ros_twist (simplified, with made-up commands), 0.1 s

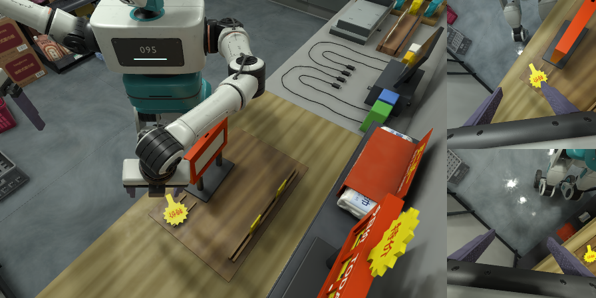R 382 -336 260, 0 0 -100, 0 100 0, 128. L 545 53 192, -21 -25 -94, -14 96 -23, 94. Base. Camera 868 224 796, -60 0 -80, 0 100 0

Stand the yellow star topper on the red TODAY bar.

right_twist: {linear: {x: 0.000, y: 0.000, z: 0.000}, angular: {x: 0.00, y: 0.00, z: 0.00}}
right_gripper: {position: 0.128}
left_twist: {linear: {x: -0.024, y: 0.032, z: -0.195}, angular: {x: -0.15, y: 0.85, z: 1.16}}
left_gripper: {position: 0.094}
cmd_vel: {linear: {x: 0.000, y: 0.000}, angular: {z: 0.00}}
